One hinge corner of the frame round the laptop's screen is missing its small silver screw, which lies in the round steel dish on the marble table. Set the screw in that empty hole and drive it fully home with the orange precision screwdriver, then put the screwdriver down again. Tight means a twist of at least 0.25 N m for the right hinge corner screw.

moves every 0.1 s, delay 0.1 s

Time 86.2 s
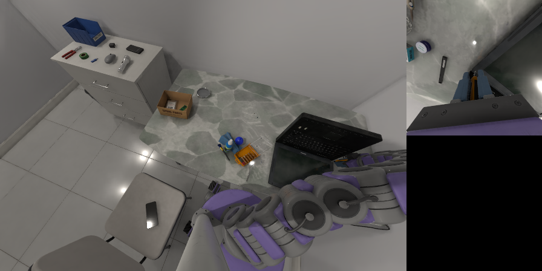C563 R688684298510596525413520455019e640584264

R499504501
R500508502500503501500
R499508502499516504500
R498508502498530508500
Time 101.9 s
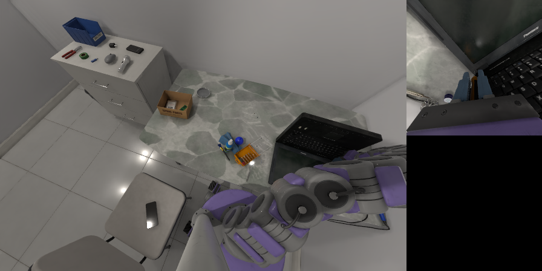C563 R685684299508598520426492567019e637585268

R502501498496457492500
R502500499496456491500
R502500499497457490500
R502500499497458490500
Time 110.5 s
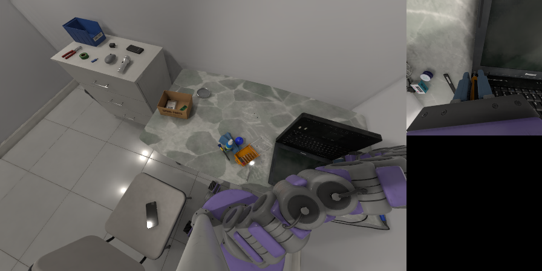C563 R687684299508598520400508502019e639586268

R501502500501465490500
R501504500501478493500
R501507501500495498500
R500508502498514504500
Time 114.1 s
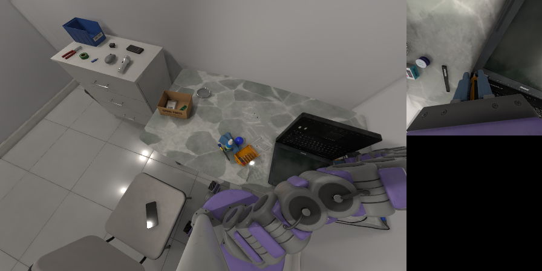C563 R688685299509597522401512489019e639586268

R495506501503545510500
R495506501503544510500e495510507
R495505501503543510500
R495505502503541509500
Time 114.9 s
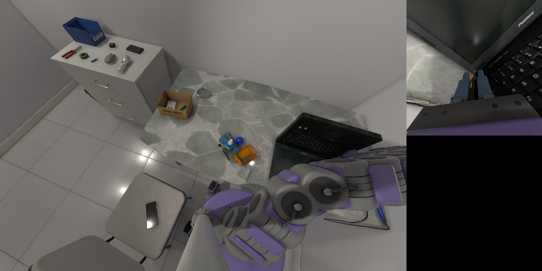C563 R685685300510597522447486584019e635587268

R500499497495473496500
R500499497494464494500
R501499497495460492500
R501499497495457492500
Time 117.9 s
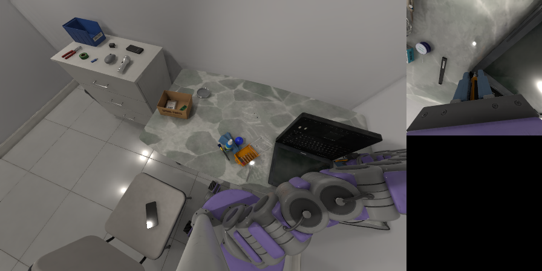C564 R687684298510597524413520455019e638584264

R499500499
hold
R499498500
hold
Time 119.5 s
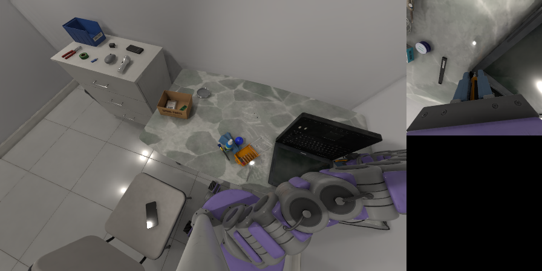C563 R688684298510596525413520455019e639585265

R500507501499503500500
R499508502499515504500
R498508502498529508500
R497508502499537510500
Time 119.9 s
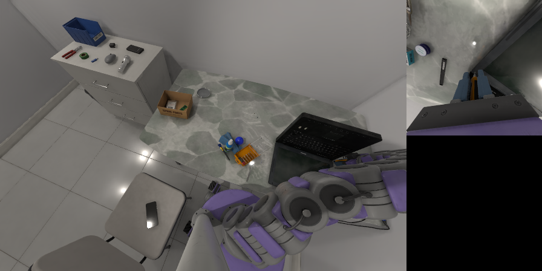C563 R688684299509597524409518463019e640586266

R496508501500541510500
R495508502502544510500
R495508502502545510500
R495508503503544509500
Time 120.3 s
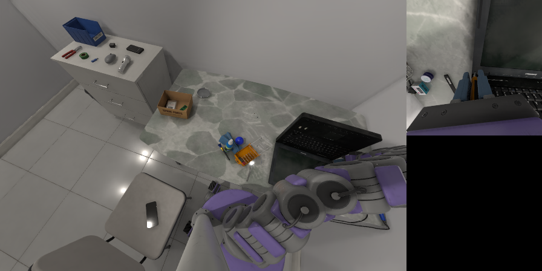C563 R687684299508598520402504520019e639586268

R496508503503543509500
R497508503504541509500
R497508503504536508500
R498508503503522505500
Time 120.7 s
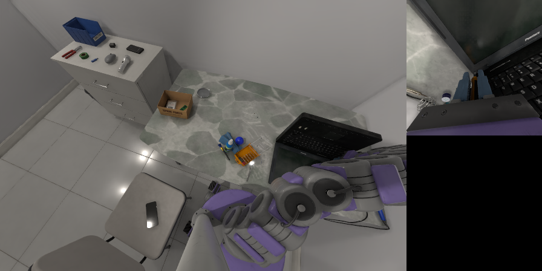C563 R686684300508598520433490573019e637587269

hold
R499508502500502501500
hold
hold
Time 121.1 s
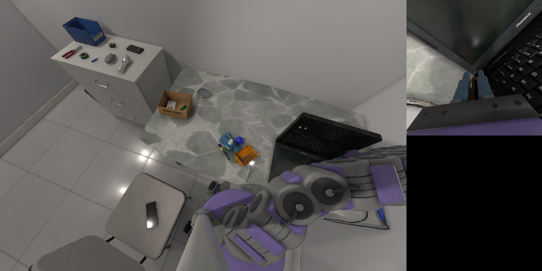C563 R685684300508597521448486584019e636587269

R499505500
R499502499500498501500
R500501499498486498500
R501502498495473495500
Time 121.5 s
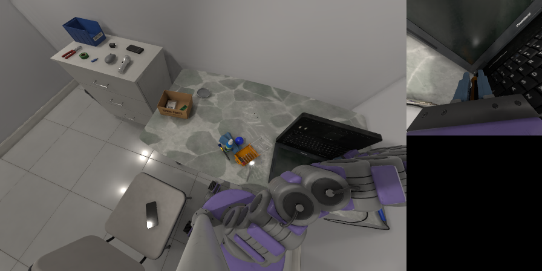C563 R685684300508597521447486584019e636587268

R501502498495465493500
R502502497496462492500
R502502498496459492500
R502501498496458491500
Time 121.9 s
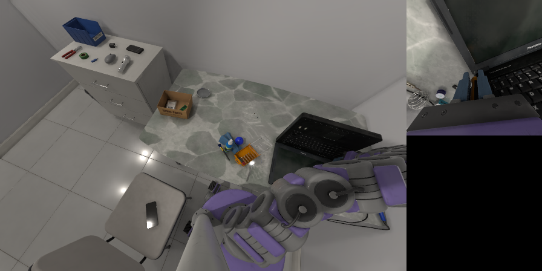C563 R686684299507598520414496550019e637586268

R502501499496458491500
R502501499496459491500
R502501499498462491500
R501502499500467491500
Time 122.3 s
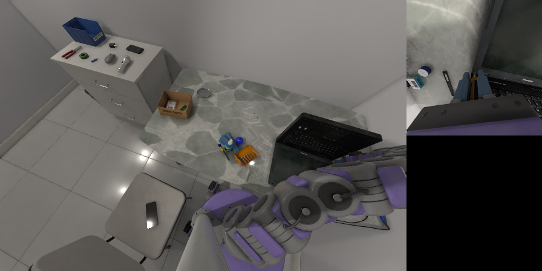C564 R687684298508598520401510491019e639585268

R500502499501480494500
hold
hold
R499501499499500500500
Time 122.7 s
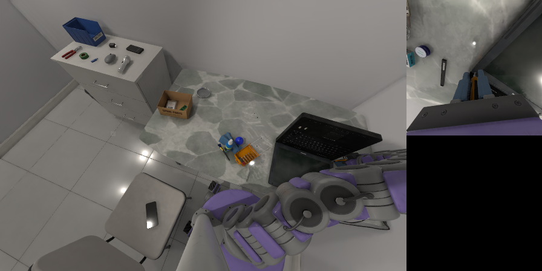C563 R688684298509597524410518461019e639585265

R499502499
R500504501
R500506502499503501500
R499507502498514504500
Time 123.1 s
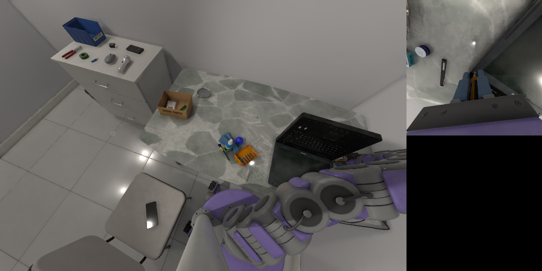C563 R688684299509597524410518461019e640585265

R498507502498528507500
R497507501499536509500
R496507501501540509500
R496507501502543509500
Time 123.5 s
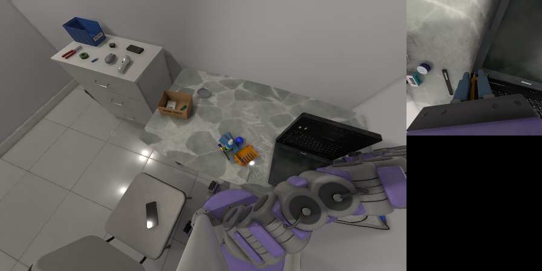C563 R688684299507598520400507500019e640586268

R496507502503543509500e494510506
R496507502503543509500e494510506
R496507503503542508500
R497507503503539508500
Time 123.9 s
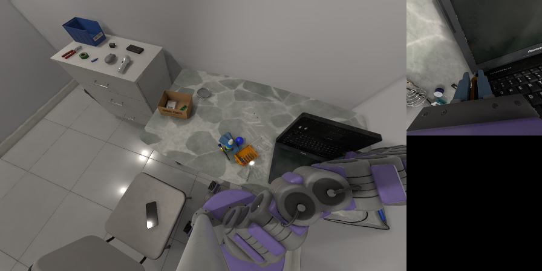C563 R686684299508598520419495558019e638587269

R498507502504535508500
R498504501503522505500
R499502500501506502500
R500501499497488498500
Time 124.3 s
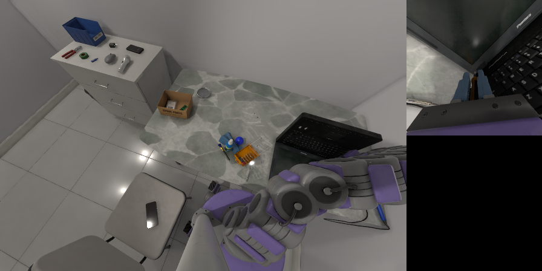C563 R685684300508597522447486584019e636587268

R501501498495474495500
R501501498496466493500
R502501498496462493500
R503501498496459492500
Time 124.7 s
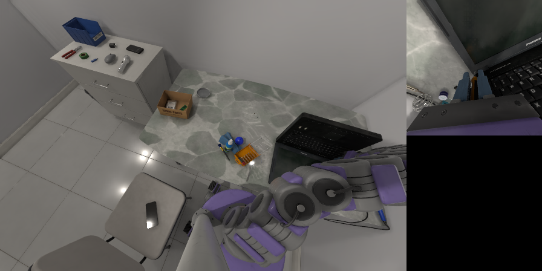C563 R686684299508598520418495557019e636586269

R503500499496458491500
R503500499496459491500
R502500500497460492500
R502501500499462491500
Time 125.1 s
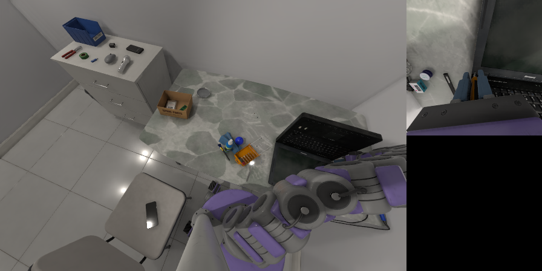C563 R687684298508598519400508499019e638586268

R502501499501467491500
R500501500501480494500
hold
hold
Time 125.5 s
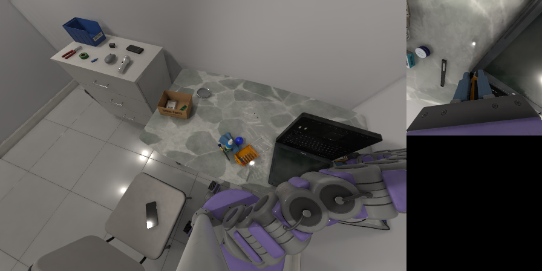C563 R688684298509597524409518462019e639585265

R499500500499499500500
hold
R500501500500500500500
R500504501
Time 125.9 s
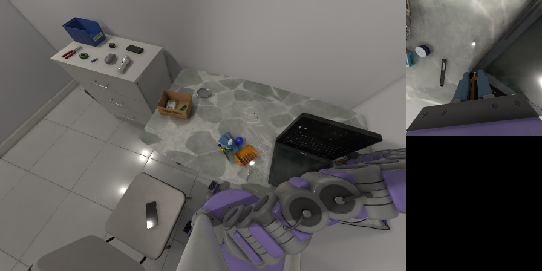C563 R688684298509597523410518460019e639585265

R500506501499503500500
R499507502498515504500
R498507502498528508500
R497507502500536509500
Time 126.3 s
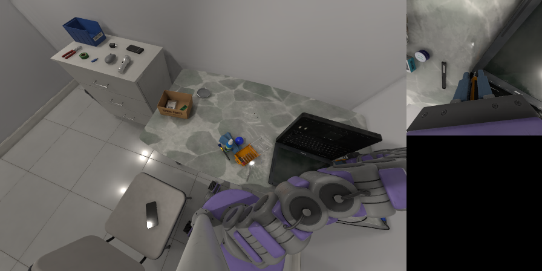C563 R688684299508597522405514473019e640586267

R496507501501540508500
R496507501502542509500
R496507502503544509500
R496507502503543509500e495509506
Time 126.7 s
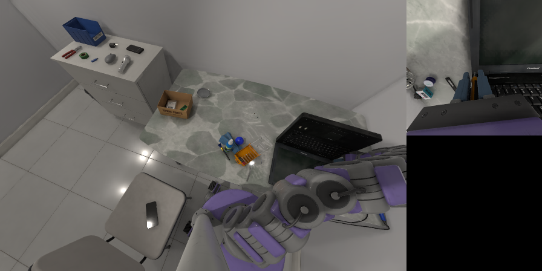C563 R687684299508598520405501530019e639586269

R497507503503542509500e494511508
R497507503504540508500
R498507502504535507500
R499507502502522505500
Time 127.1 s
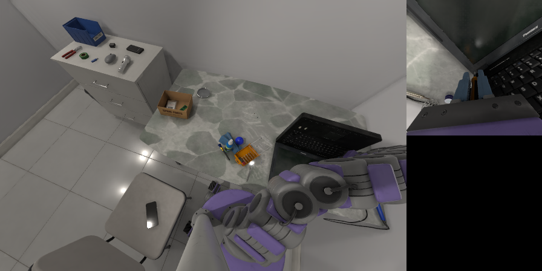C563 R686685300508597521438489577019e636588269

hold
hold
hold
hold
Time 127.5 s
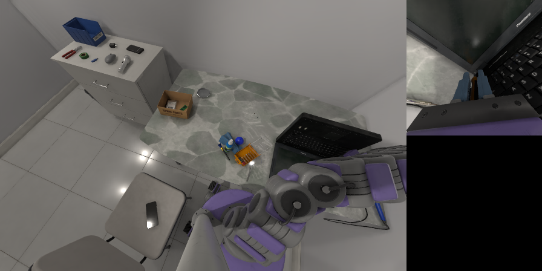C563 R686684300508597521448486584019e636588269

hold
R499504500
R499501500500499500500
R500500499498487498500
R501501499496474496500
R501501498495465493500
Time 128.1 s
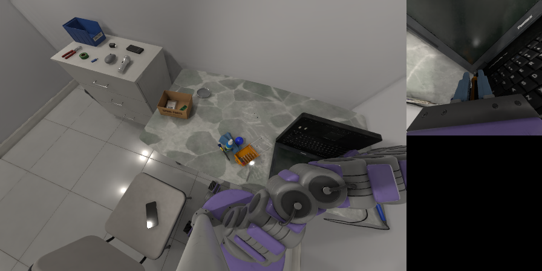C563 R685684299508597521441488580019e635587269

R502501498496461492500
R502500498496460492500
R503500499496459492500
R503500499496458491500
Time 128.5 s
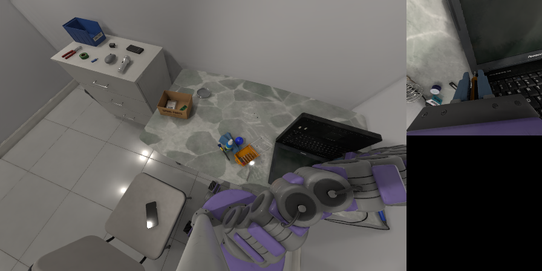C563 R686684299507598519407500536019e637586269

R503500499497459491500
R502500499499462491500
R501501499501467491500
R500501500501480494500
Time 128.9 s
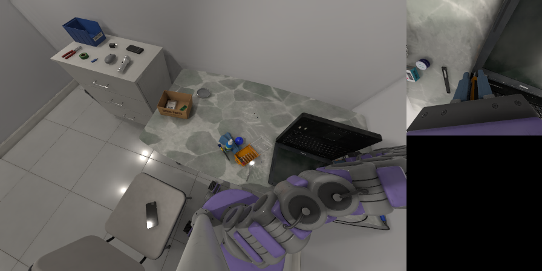C563 R688684298508598521404513477019e639586267

R500500500
hold
hold
hold
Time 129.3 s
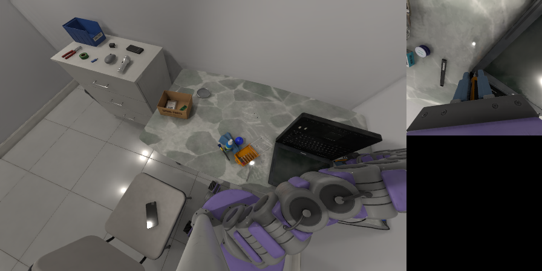C563 R688684298509597523410518461019e639585266

R500504501
R500507501500503500500
R499507501499515504500
R498507502498528508500
R497508502499536509500
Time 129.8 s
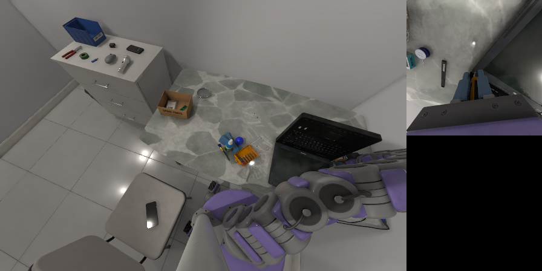C563 R688685299509597523406516469019e640586266

R496508502501540509500
R496508502502542509500
R496508502502543509500
R496508503503543509500e495511508
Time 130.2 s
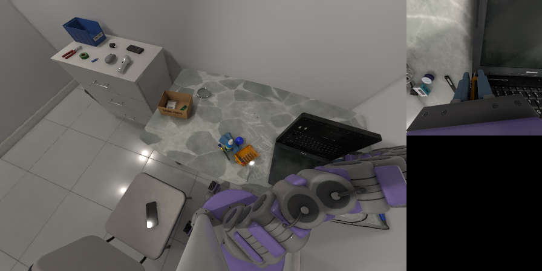C563 R687685299508598520403503523019e639586269

R496508503503542509500
R497508504504540509500
R498507503504535508500
R498505502503522505500
